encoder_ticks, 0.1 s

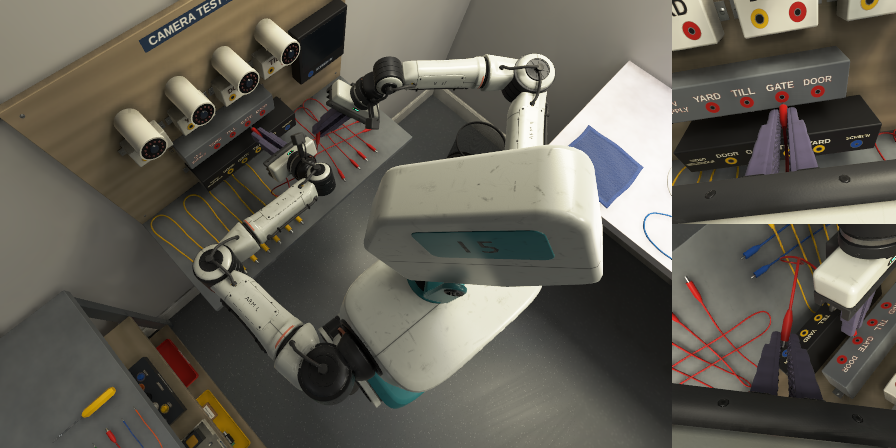R joints 109 47 -104 104 -80 52 -87, 545 -105 196, 35 46 -82, 50 64 58, 10. L joints 77 15 -89 99 7 -91 -89, 633 31 183, 93 11 -34, 12 -99 -1, 10. Torso joints 346. Base. Camera 80 235 1038, 25 -24 -94, -60 -80 4
3286,2585,865,3228,1143,2638,1062,10,2919,2213,1030,3179,2125,1007,1034,10,346,0,0,2048

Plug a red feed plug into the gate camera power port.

3285,2587,864,3232,1138,2634,1063,0,2919,2214,1031,3180,2125,1008,1034,0,346,0,0,2048
